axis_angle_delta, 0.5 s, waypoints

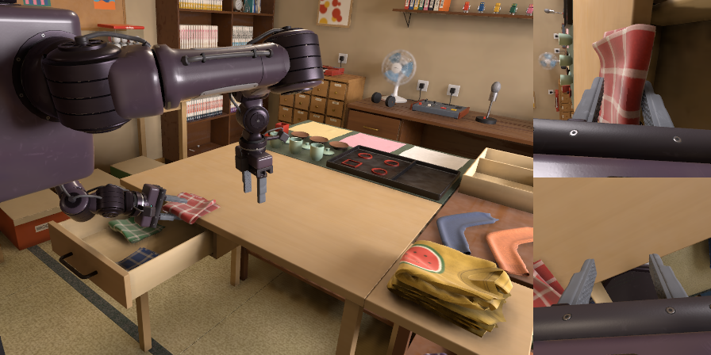R 534 -150 892, 8 -3 -100, -34 -94 0, 59. L 467 67 789, 90 -22 -37, -38 0 -93, 40. Base. Camera -202 -709 1332, 75 53 -39, 60 -80 6

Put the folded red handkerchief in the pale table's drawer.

right position: 0.0 0.0 0.0
left position: -0.3 0.0 0.4; rotation: -0.60 -0.79 0.12 0.2; gripper: 3.2
base: 0.0 0.0 0.0
